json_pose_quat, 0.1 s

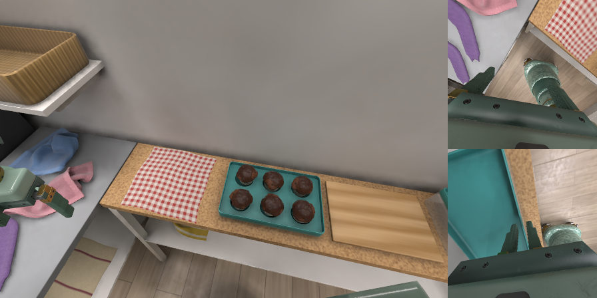R 116 -766 107, 0 0 -100, -94 35 0, 19. L 341 330 225, 0 0 -100, 0 -100 0, 110. Base. Head -8 50. Camera 124 -11 623, 64 -9 -77, -15 -99 0
{"right": {"position": [0.116, -0.766, 0.107], "rotation": [0.002, -0.569, 0.822, -0.001], "gripper": 0.019}, "left": {"position": [0.341, 0.330, 0.225], "rotation": [0.000, -1.000, -0.001, 0.000], "gripper": 0.110}, "base": [0.000, 0.000, 0.000], "head": [-0.146, 0.872]}

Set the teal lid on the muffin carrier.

{"right": {"position": [0.118, -0.764, 0.084], "rotation": [0.001, -0.567, 0.824, -0.002], "gripper": 0.013}, "left": {"position": [0.342, 0.330, 0.225]}}
